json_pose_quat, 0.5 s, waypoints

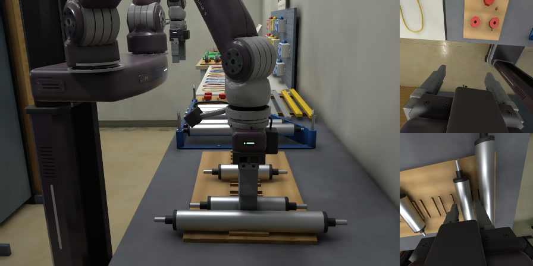R 439 -453 42, 0 0 -100, 12 -99 0, 40. L 68 546 170, 0 0 -100, 0 -100 0, 94. Base. Camera 489 -1042 325, -20 94 -28, 98 20 -3
{"right": {"position": [0.439, -0.453, 0.042], "rotation": [0.000, 0.998, 0.060, -0.002], "gripper": 0.040}, "left": {"position": [0.068, 0.546, 0.170], "rotation": [0.001, 1.000, 0.000, -0.001], "gripper": 0.094}, "base": [0.000, 0.000, 0.000]}

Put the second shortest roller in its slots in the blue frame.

{"right": {"position": [0.439, -0.453, 0.030], "rotation": [0.000, 0.999, 0.054, -0.001]}, "left": {"position": [0.068, 0.547, 0.170]}}
